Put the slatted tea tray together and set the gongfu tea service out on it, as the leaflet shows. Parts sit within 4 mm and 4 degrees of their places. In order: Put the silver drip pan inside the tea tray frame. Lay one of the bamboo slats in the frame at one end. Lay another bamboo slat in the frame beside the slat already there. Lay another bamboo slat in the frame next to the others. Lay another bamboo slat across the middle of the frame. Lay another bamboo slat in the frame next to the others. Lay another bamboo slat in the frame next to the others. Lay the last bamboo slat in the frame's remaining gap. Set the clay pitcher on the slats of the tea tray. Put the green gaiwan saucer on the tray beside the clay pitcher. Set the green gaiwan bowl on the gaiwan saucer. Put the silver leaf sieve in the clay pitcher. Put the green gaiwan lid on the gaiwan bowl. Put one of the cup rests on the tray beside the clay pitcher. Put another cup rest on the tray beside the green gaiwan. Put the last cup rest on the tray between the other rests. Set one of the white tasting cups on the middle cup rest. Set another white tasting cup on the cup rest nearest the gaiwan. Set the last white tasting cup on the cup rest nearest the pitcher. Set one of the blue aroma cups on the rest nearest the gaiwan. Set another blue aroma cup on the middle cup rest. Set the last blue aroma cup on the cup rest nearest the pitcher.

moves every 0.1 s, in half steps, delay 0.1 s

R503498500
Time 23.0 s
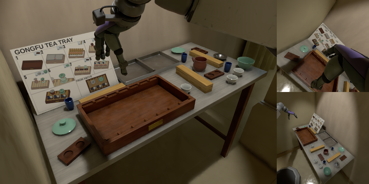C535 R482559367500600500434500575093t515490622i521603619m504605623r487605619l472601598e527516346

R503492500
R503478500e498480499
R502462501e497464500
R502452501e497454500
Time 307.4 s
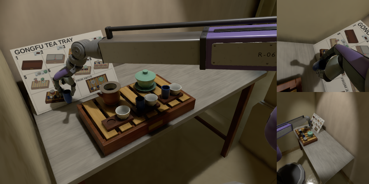C535 R420618420500600499402500519029t515524622i523568623m506568623r492528568l484530559e472565410

R568444448500510500500t501509498i500494500m500495499r500500497l500501499
R582466436500512500500t501510497i500494499
R587480432498512499500t501512497i499493499m500494498
R590488429498512499500r499501498
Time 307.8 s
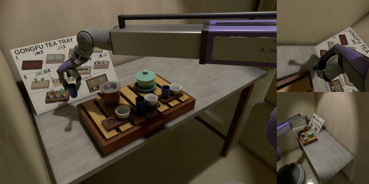C535 R433607411499600500403499526029t515524622i524568623m506568623r492528566l483531557e485555399

R590490429498512499500r499501498
R591490428498512499500l501500500
R590490429498512499500
R591492428500512497500
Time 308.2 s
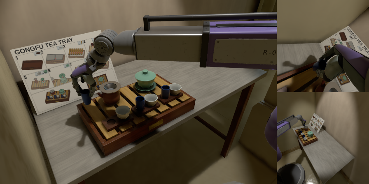C535 R451604396499600499406500534028t515524622i524568623m506567623r492529565l483531557e503552384

R590492429500512497500
R579500436498510499500
R561516450498508499500
R540528469498506499500
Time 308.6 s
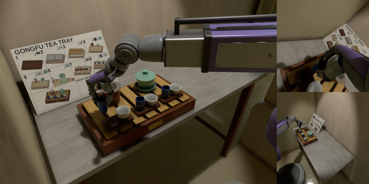C535 R469603381500600499409500542028t515524622i524568623m506567623r492529565l483531557e520551369

R520528486
R507522498t501510498i499495499m500495498r500500498
Rt501508498m500496498
hold
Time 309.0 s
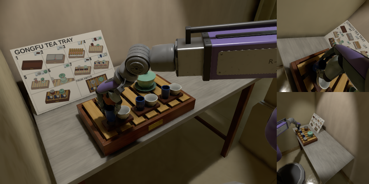C535 R474609377500600498410501544029t515524622i524568623m506567623r492529564l483531557e525556365

Rm500496499
R503498500i500496499l500500501
hold
hold
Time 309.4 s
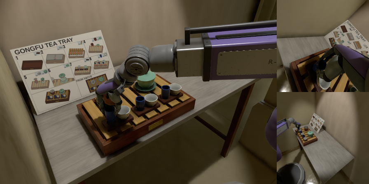C535 R474609377500600498410501544029t515524622i524568623m506568623r492529564l483531556e525556365

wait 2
R502498501
hold
R502500501
hold
R502498501
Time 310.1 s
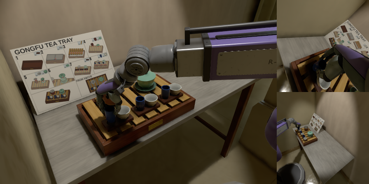C535 R474609377500600498410501544029t515524622i524568623m506568623r492529564l483531557e525556365

hold
R502498501
R500504500503500500500
R499510502
R500512500503500500500
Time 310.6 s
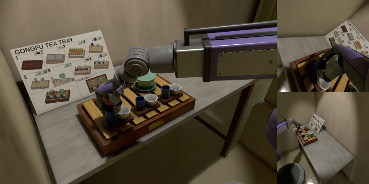C535 R473610377500600499410501544029t515524622i524568623m506568623r492529564l483531557e525556365

R502510501
R502508501
R502508501
hold
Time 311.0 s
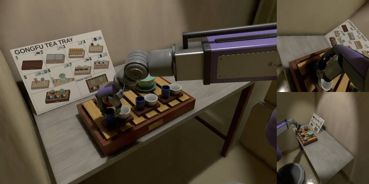C535 R473613378501600500410500544029t515524622i524568623m506568623r492529564l483531557e524559365

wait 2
Rt501506499i499496500m500497499r500500499
Rt500502500i500499500m500499500r500500499
Rt500499500i500501500m500501500r499500500l500500499
Rr499500500l499500500
Rt500499500i500501500m500501500r500500499l500500501
Rt500499500i500501500m500501500r501500500l501500501
Rt500497500i500503500m500503500l501500500
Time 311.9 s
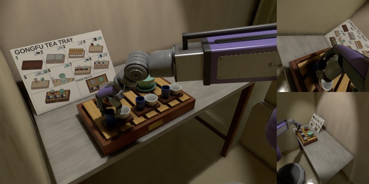C535 R473613377500600500410500544032t515522622i524570623m506569623r492529564l482531557e524559365

Rt500494500i500508500m500509500r500500503l500500502
Rl501499506
Rt500497500r499501509l500500506
Ri499502500l500501507
Rl500501505
